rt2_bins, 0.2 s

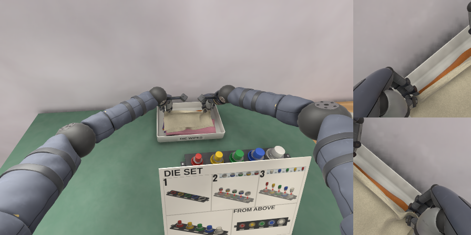R 715 -154 62, -1 7 -100, 98 21 1, 0, tips 16 45 122, 21 58 126, 3 55 125, -13 49 121, -27 51 109. L 706 39 67, 1 -7 -100, -100 6 -1, 0, tips 15 -48 121, 23 -57 126, 4 -56 125, -13 -49 121, -27 -50 109. Base. Head 0 48. Camera 129 0 661, 67 0 -74, 0 -100 0

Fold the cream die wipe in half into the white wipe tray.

0 132 128 123 128 128 128 255 128 128 128 128 128 128 128 128 128 128 128 128 128 128 128 131 128 121 128 128 128 255 128 128 128 128 128 128 128 128 128 128 128 128 128 128 128 128 128 128 128 128
